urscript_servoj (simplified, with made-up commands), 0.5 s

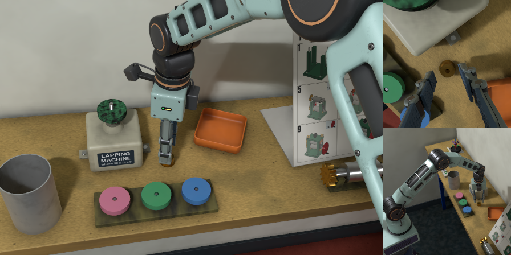R joints 2 52 9 81 -9 47 -49, 618 36 51, 2 0 -100, 85 -52 1, 44. Torso joints 430. Base. Camera 79 267 697, 63 -33 -71, -39 -92 8
servoj([0.0339, 0.9024, 0.1491, 1.4141, -0.1590, 0.8207, -0.8533])
rq_move(174)
set_torso([0.430])
set_base([0.000, 0.000, 0.0000])

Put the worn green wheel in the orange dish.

servoj([0.0220, 0.6829, 0.1137, 1.6446, -0.0709, 0.5878, -0.6286])
rq_move(119)
